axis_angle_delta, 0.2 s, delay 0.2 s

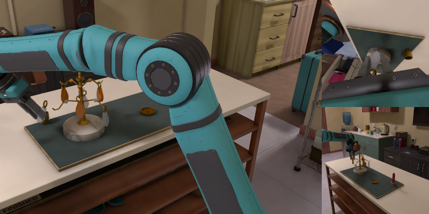R 773 113 115, -31 -47 -83, 94 0 -35, 29. Camera -57 567 615, 56 -69 -47, -77 -64 3

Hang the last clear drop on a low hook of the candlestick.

position: -0.5 -0.4 -1.4; rotation: -0.91 0.14 -0.38 3.9; gripper: 2.5
